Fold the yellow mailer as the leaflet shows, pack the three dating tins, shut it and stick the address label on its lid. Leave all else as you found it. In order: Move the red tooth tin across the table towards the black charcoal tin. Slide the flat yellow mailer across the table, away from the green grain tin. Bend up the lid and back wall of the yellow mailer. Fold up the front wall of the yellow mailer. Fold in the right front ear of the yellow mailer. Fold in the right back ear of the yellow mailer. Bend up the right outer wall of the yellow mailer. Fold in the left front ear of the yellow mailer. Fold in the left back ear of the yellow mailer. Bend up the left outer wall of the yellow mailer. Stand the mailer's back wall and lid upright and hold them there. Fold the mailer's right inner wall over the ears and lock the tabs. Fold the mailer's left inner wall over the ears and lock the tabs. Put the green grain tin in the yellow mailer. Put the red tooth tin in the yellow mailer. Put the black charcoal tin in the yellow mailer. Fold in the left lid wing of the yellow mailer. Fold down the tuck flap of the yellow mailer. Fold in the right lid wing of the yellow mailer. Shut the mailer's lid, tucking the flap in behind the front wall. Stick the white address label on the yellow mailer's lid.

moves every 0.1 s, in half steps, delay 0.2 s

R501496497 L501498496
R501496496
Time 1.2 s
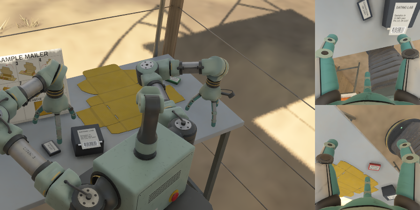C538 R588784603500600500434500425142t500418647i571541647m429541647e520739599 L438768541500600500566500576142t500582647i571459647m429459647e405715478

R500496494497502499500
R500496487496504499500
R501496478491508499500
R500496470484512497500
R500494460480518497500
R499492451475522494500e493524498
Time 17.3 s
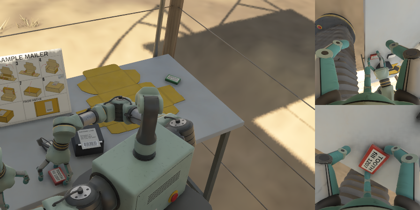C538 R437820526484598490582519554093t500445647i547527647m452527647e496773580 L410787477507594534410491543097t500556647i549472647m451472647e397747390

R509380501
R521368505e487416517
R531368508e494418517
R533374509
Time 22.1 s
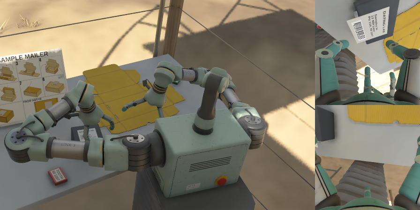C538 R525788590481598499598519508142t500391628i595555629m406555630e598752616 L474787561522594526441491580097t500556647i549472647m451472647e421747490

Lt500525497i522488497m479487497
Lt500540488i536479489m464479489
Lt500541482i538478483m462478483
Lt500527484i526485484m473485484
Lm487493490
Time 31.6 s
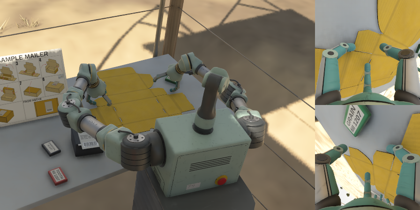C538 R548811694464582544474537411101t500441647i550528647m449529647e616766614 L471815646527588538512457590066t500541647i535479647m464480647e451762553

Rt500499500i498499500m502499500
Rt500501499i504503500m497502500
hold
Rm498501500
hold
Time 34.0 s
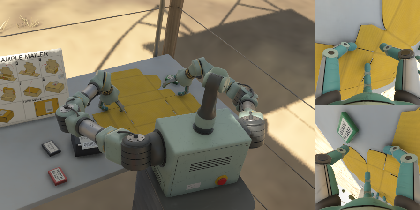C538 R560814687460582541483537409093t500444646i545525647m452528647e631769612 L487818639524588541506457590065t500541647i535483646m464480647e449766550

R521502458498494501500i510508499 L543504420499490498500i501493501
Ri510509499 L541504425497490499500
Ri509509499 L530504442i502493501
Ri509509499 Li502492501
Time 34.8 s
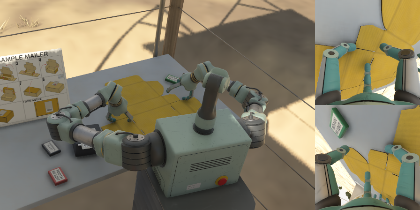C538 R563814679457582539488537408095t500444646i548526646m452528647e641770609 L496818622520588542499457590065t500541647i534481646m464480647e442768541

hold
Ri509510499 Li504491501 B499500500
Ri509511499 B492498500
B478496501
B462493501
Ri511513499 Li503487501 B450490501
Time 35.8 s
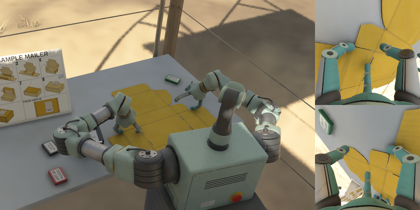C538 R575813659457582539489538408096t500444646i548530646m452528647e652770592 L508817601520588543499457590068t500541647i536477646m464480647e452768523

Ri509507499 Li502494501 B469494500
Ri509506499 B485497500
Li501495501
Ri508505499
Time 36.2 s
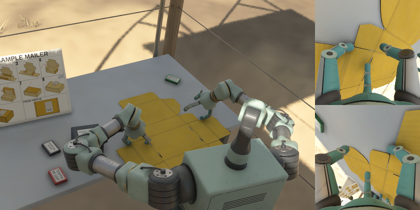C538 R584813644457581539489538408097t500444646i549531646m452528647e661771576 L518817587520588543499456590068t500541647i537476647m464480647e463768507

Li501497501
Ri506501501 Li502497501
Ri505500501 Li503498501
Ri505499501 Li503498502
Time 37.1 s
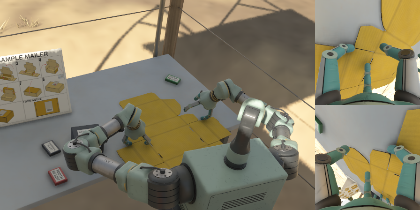C538 R584813644458583538489536408097t500444646i550531646m452528647e661770575 L517817587520589542498457590067t500541647i534476647m464480647e463768506

hold
Ri504500500 Li505500501
R500496500500500500500 L500496500500500500500
R499478498 L499480498
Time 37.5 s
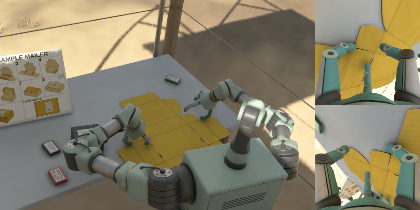C538 R584814644458582538489536408096t500444646i549527647m452528647e661770575 L517818587520589542498457590066t500541647i535479646m464480647e463768506

R501456496t500502500i501501500m502499500 L498456501t500502500i506498501m498499500
R494452462500492500500t500504501i497500500m504497500 L487440517507492489500t500509500i511494500m492495500
R487458417498484501500t500507500i495499499m506496500 L475432541514484476500t500502500i500499500m498499500
R478478380496476499500t500509500i490496499m504498500 L459438562520476463500t500508500i504496499m492496500
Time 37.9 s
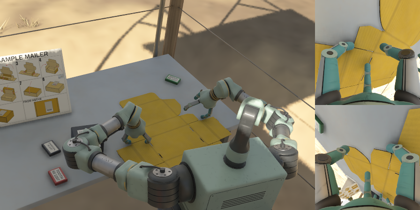C538 R584811645458583537489536407096t500445646i551527647m453528647e661769576 L517815588520589542498458591071t500542647i540478647m463479647e463767506

R473490361493472498500t500504500i490495500m506497500 L446444573524472455500t500510500i506496500m491495500
R471500355492470496500t500505500i489494500m509495500 L434460577523472451500
R472504355490470497500t500507500i494497500m506496500 L430478577523474451500i504497500
R474506354491468499500t500512500i491495500m510494500 L434498569520476455500
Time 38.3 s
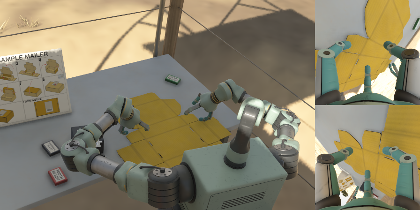C538 R580807628455584531500534406078t500453647i540523647m459524647e667767574 L512805597530579553479451585091t500553647i547473647m454474647e462767504

R477508355491468499500t500511500i496498500m505497500 L445516559517480460500
R477510355493470498500t500505500i496497500m505497500 L465532543513486472500
R473510357493470498500 L484546527
R469514362492468496500t500508498i488493497m512493497 L498540511
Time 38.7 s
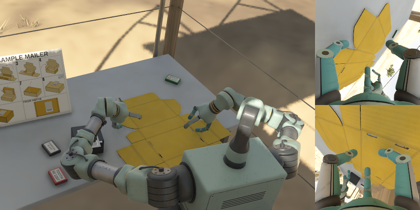C538 R576809606451585520515530406057t500465647i533519647m468518647e671769572 L502805608540565564458451577097t500556647i549471647m451472647e463775502

R459518370490468497500t500501500i499500500m502499500 L501528504
R454524398493474498500i499500500 L502510499502498499500
R454530425t500497501
R465534455
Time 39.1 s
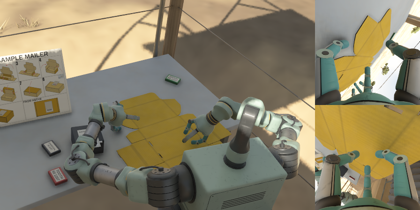C538 R571811585450586508531526409046t500469646i527516646m474515646e670771572 L501811611542562566454451574097t500556647i549471647m451472647e466780502

R478536476
R491536488
R500534494
R502526495
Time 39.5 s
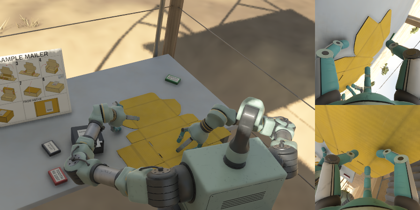C538 R565817577450587505535525410050t500467647i528516646m471517647e664775572 L501811611542562567453451574097t500556647i549471647m451472647e466781502

R501518497i502501501
Ri503502502
Ri503503502
hold
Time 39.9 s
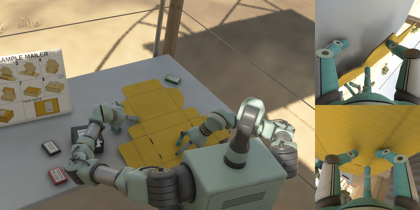C538 R566821577450587505535525410049t500467647i527515645m471517647e664778571 L501811611542562567453451574097t500556647i549471647m451472647e466781502

Ri504503502
Ri505504502
hold
Lt500501499
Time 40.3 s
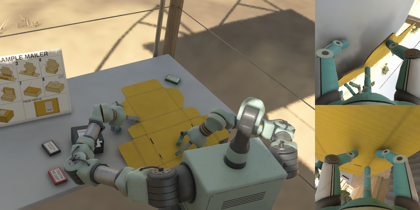C538 R566821577450587505535525410049t500467647i526515646m471517647e664778571 L501811611542562567453451574097t500556647i549471647m451472647e466781502

Ri506504502 L502498499
Ri506505502
Ri507505502
hold
Ri507505502
Ri508505502
Ri508506502
R501500497 Lt500500501
R501498497i508506502
R501496497 L508498505t500499501
Ri508505503 L526498525
L546498543
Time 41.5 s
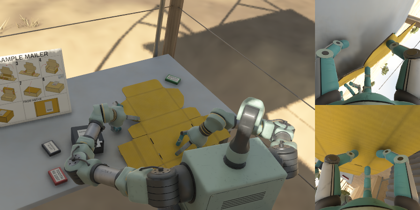C538 R565821577450587505535525410050t500467647i528517646m471517647e664778571 L501811611542562567453451574097t500557647i549471647m451472647e466781502

Ri507504502 L559498557
R504496499t500505500i497498500m505497500 L559500555t500500499
R506486500i496496500 L542498538
R505476507499500504500t500505500i495496500m505497500 L524498519
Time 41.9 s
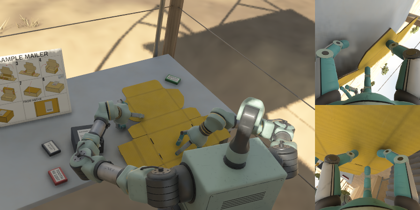C538 R565820577450587505535525410051t500467647i529518647m471516647e664778571 L507811617542561567453451574097t500557647i549472647m451472647e470781507

R496470518502504512500t500505500i495496500m505497500 Li501500499
R484472531502508518500t500505500i495496500m505497500 L502498499
R466478542504512524500t500505498i493496497m507496497 L499502496t500493501i492505500m509505500
R455482551503514526500t500502500i497498500m502499500 L495506493t500485499i481511498m519511498
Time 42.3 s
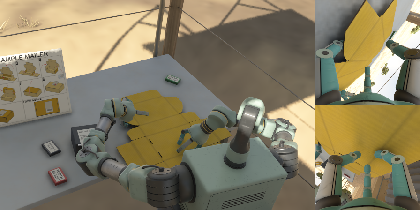C538 R566817579448585505534526410037t500474647i523514647m478513647e665777571 L511811621542562567453451574096t500556646i548472647m451472647e475780512

R447490553504514528500t500506498i492495497m507496497 L493508492t500475497i470517494m530517493
R449496553503512526500t500512496i486492493m514492493 L492510490t500480496i475515493m525514493
R456508544504510522500t500499501i502501501m498501501 L492510490t500507501i508495502m491495502
R467520533504508518500i507504503 L494508489t500508503i515491505m486492505
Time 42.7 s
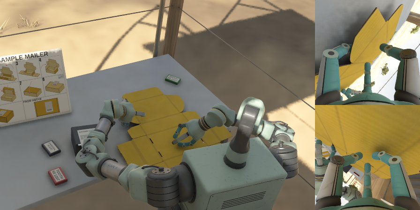C538 R559815587437577511524532408022t500480645i516509645m484509645e664780570 L511813621542562567453451574049t500537645i527485643m474485643e475781511

R481528518 Li516491504
R490528508 Li508496502
R496520501 L501500496i505497501
R497518499i505502502
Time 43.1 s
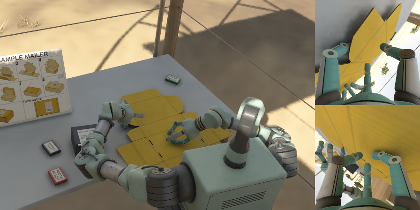C538 R554817592431571514517535408026t500478647i516510646m481511646e662786568 L510814620542561567453451574067t500542647i536479647m465480647e474782510

Ri508503503
Ri510504503 Li502496500
Ri512504504
Ri513505504 Li502496500
Ri515505505 L503496497503506503500
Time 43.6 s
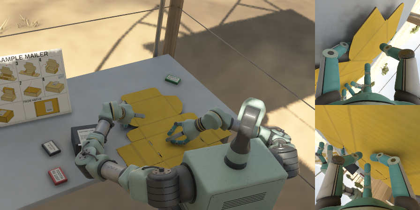C538 R554818592432571515517535408024t500477647i513509644m481511647e662787567 L510814619541562567453451574067t500541647i537480647m464480647e474782510

Ri516506505 L512484493514518516500
Ri517506505 L522468485525530527500i502496500
Ri518506505 L529450475533538537500i500497499
Ri519507504 L531434463536544540500i497499499
Ri519507504 L535428449537544542500i495501499
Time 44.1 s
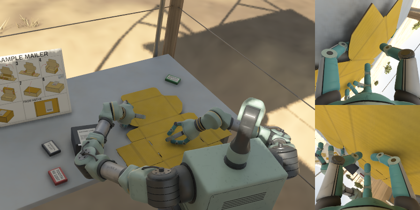C538 R554818592432571515517535408025t500477647i514509645m481511647e661787568 L511813619542561567461445574070t500541647i540477647m464480647e473781510

Ri520507504 L537428438536546540500i493501499
Ri521507505 L542434427536546540500i492502499
Ri522508505 L543442420537546542500i491503499
Ri524508506 L548452415537546542500i490504499
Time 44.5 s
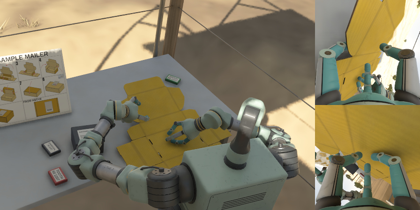C538 R554817592432571515517536408026t500477647i515510645m481511647e661786568 L516803612545557569492426567071t500541647i542476647m464480647e468778505

Ri525509506 L549466407537546542500i489504499
Ri525509505 L552478402536546540500i489504499
Ri525509505 L551490400536546540500i489504498
Ri525509505 L551504400534546541500i489505498
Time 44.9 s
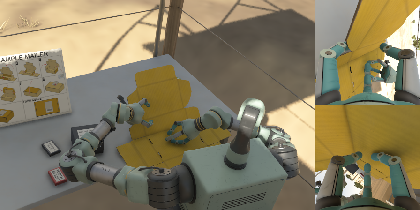C538 R553817592432571515517536408026t500477647i515510646m481511647e661786568 L523795600549554568524416549070t500541647i540477647m464480647e461775499

Ri525509504 L549516401537546542500
Ri525509504 L545530403537544542500i492506499
L539534415533540537500i494505499
L527528441522528524500
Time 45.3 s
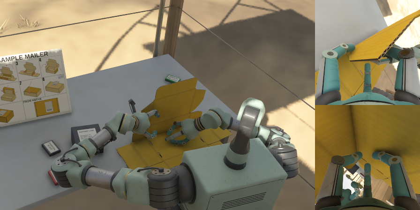C538 R553817592432571515517536408028t500477647i518511647m481511647e661786568 L530795585554552566552417523066t500541647i534478646m464480647e456774491

Ri524509503 L511510479508512510500i496503499
L495488517490492491500
L480472550478476476500
L469466573471464466500
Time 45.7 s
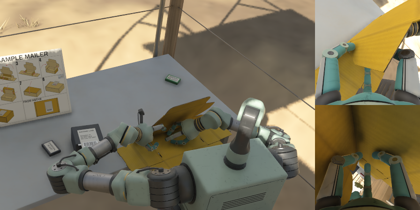C538 R553817592431571515516536408028t500478647i519510647m481511647e661787568 L535799575557551564566425501067t500541647i537480647m464480647e454775485

L464470583467460463500
L462478588467460463500i497501499
L460488589465460462500i499500500
Ri524510503 L458498590465458462500i500499500
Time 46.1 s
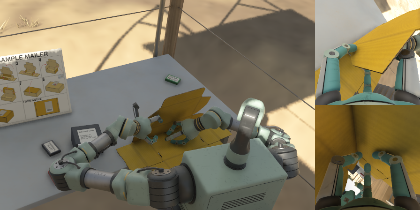C538 R553817592431571515517536408029t500477647i519511647m481511647e661787568 L531795583555552566554418520063t500541647i531482646m464480647e456774490

L454508585467460463500i501499501
L448516572471464468500i502498501
L434518547478470474500
R504520499 L415514506486480484500i502498500
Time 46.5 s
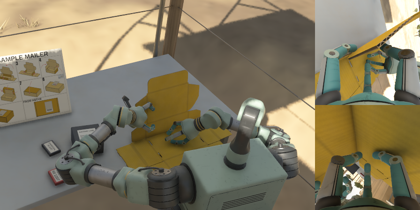C538 R553817592431571515517536408029t500477647i519511647m481511647e661787568 L524794597551554567530416544064t500541647i532482646m464480647e460775497

L412508475i502499500
L431504468i502499500
hold
hold
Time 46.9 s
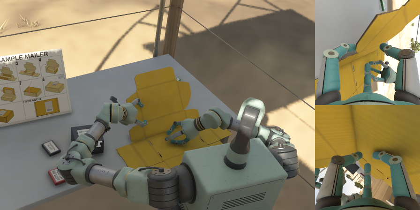C538 R553817592431571515517536408029t500477647i519511647m481511647e661787568 L513797601549555568514418556066t500541647i534480647m464480647e460776496

hold
hold
hold
hold
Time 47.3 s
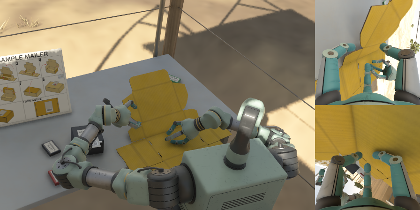C538 R553817592431571515517536408029t500477647i520511647m481511647e661787568 L508797598548555568514418556066t500541647i535479647m464480647e458775492

Ri523509503
Ri523509502 L503498501
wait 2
R504490499i524509503 L517486464476488498500t500498500i499501500m502501500
R508464499t500496500i528511503m496502500 L532476431452476496500t500491498i490506498m510506498
R522450496499496498500t500491500i532514501m492505500 L549470414430464494500t500496500i497502500m503502500
R542450491498490494500t500496500i522510501m496502500 L563474422420456495500t500492498i491506498m510505498
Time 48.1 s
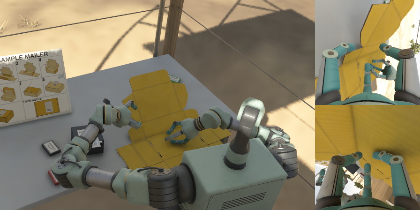C538 R553817592432571515517535408031t500477647i522512647m481511647e661786568 L509797596547558567512421560064t500540647i535480646m465480647e458775492

R556460478498484490500t500491500i519511498m491505500 L582486462416450499500t500501501i501499501m499499501
R563468462498482488500t500492500i502503499m492505500 L601498502418446502500i502499501
R573482437498482488500i488497499m493504500e559460493 L614508533417442507500t500503501
R582492417498484488500i483494500 L621510545421438512500
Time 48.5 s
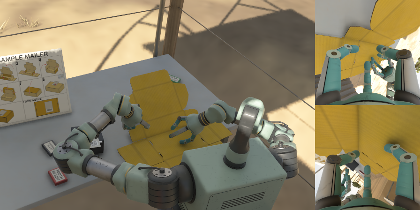C538 R558810591433574511522534409064t500468647i550525648m472516647e664781570 L518794586536580547494451587051t500534646i528483646m472483646e457764499

R589500399496486489500i486494500 L627510550425436517500
R591504388496486489500 L625514546431438521500
R588508385496486489500i497498499 L600532536446450520500
R581518390497484486500 L566556523463464516500
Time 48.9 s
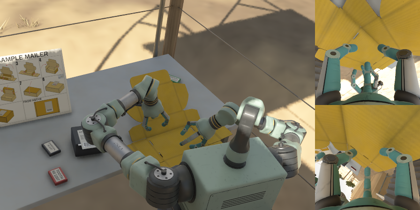C538 R571809579437578505532531410060t500463647i535520647m468519647e674776567 L536797592521596519466489593056t500536647i531482647m469482647e477753524

R556546416 L534584511480480509500
R530572449 L512600504
R499578481499496496500 L504604501
R481564505 L500594500
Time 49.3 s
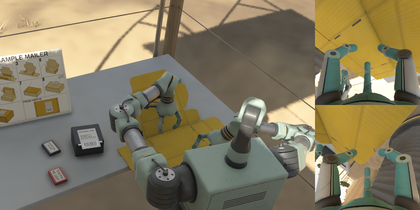C538 R583813563442581500540528413059t500463647i533518646m467519647e685774562 L547806596511599501448505586056t500536647i531482647m469482647e498750537

R463538520 L502578499
R453514530498500501500 L499560498
R460480531492512501500 L499538496
R471450532483524500500
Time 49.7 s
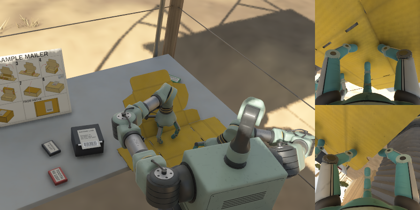C538 R580823564443582498541527413059t500463647i533518646m467519647e684779560 L547820596510599500448505585056t500536647i531482646m469482647e501759537

R483432536473540501500 L499530496
R489428540465548502500i499500500
R488430549461554504500i498498500 Li500501503
R483436557458556502500i496496500
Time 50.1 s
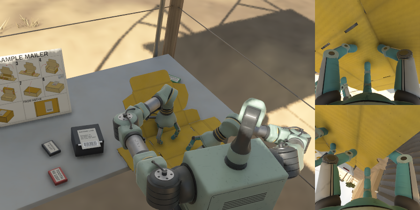C538 R576817568442581498529519406061t500463647i535521647m467519647e679780563 L547821596509600501448504585056t500535646i531481645m469482647e502759538

R479444565456558503500e472486523
R474454574458556502500i493494499 Li501501504
R467466578472540504500i490492498
R458478577487518505500i488491498 Lt500501502
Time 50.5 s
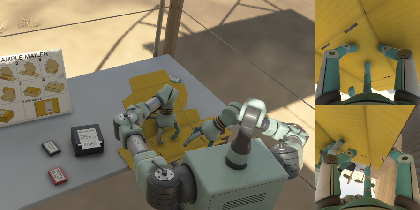C538 R574808576440580498500497400065t500463647i539524648m467519647e676778565 L547821596509600501448504585056t500536646i531482645m469482647e503759538

R451496575505496507500i487490498 L499530496
R447514570517482506500i488490498
R452534560524472508500 Lt500501501i502500504
R456544550526472507500i490491497
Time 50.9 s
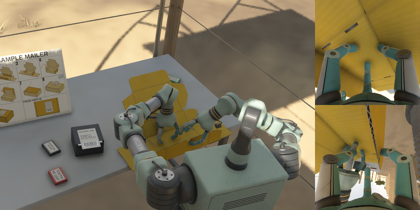C538 R568805587438579497490489401061t500463647i535521647m467519647e670777569 L547820596508600501448504585055t500536647i531482646m469482647e503759538

R470538534521478505500i491491497
R482524521514490503500 Lt500501500
R497498497500508500500i497487501 Li503499503
R513474476485524499500i500484502
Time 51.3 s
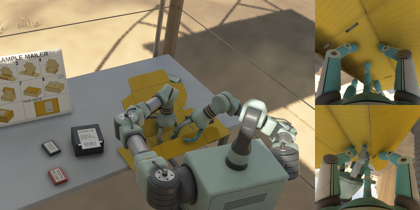C538 R564809594437577496504498400058t500463647i527526644m467519647e665778571 L547820596508600501448504585056t500538648i530484646m469482647e503759538

R536470453472528500500i501483502 Lt500498500i503497504
R559476440465526502500i499488501 Lt500498500
R582498432465514504500i501492500 Lt500499500i504498504
R587518436472506506500i504497500 Li504498503
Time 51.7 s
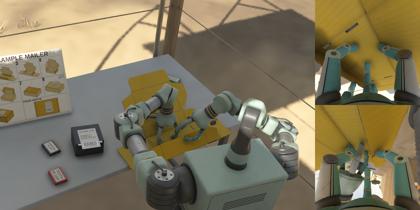C538 R566807590437578496495490401054t500463647i527514646m467519647e666777571 L547820596509600500448505585055t500536647i530482646m469482647e503759538

R566522454482500504500i504499500 Li505498503
R539516473491498503500i504506501
Ri503508501 Lt500499500
R503502497i502508500
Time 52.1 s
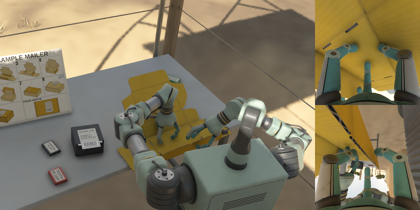C538 R578808581435575488491476403055t500463647i530510646m467519647e679779563 L547820596508600500448504585055t500536647i530482646m469482647e503759538

Li505497504
Li506497504
hold
hold
